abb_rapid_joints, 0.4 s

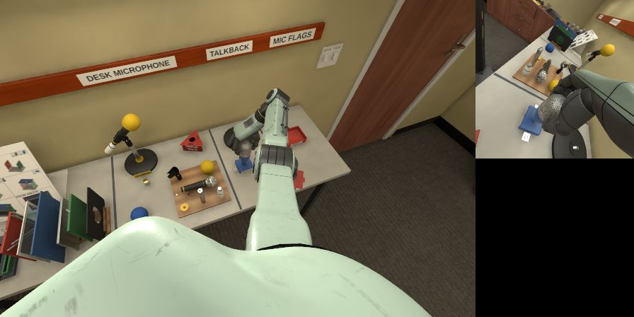R joints -37 52 32 34 -99 -112, 508 454 145, 0 0 -100, -87 49 0, 51, tips 22 21 149, 33 90 150, 8 91 150, -13 52 67. Torso joints 806. Base. Head 46 55. Camera 79 52 915, 39 41 -82, 72 -69 0
MoveAbsJ [-36.9,52.4,32.2,34.2,-99.4,-112.3], vmax, fine, tool0;
g_MoveTo 50.8;
Set_thumb [21.9,20.8,148.8];
Set_index [33.2,90.3,150.2];
Set_middle [8.3,91.1,150.3];
Set_ring [-13.3,51.7,67.2];
Set_torso [806.3];
Set_base [0.0,0.0,0.0];
Set_head [46.3,55.4];

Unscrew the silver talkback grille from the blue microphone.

MoveAbsJ [-35.8,44.1,48.9,36.5,-98.3,-96.3], vmax, fine, tool0;
g_MoveTo 66.6;
Set_thumb [20.6,13.7,147.8];
Set_index [30.9,100.3,149.3];
Set_middle [8.3,100.3,149.3];
Set_ring [-13.3,48.7,75.3];
Set_base [-0.1,0.0,0.0];
